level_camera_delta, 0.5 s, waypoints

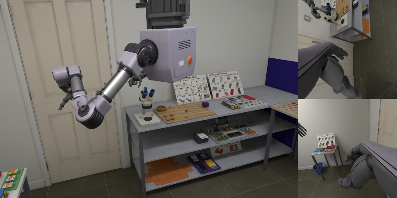R -139 487 1759, -13 67 -73, -98 -18 1, 46, tips 15 16 125, 23 77 125, 5 78 125, -11 40 66, -27 37 60. L -472 427 1151, -43 90 0, -48 -23 -84, 96, tips 15 12 123, 26 -106 124, 5 -106 125, -16 -106 122, -40 -102 103. Base. Camera 1639, -2 33 94, 100 5 0

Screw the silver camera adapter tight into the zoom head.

R551505566559454509499t500500500i500500500m500499500r500500500l500500500 L500500500500500500499t500500500i500499500m500500500r500500500l500500500 B500500500
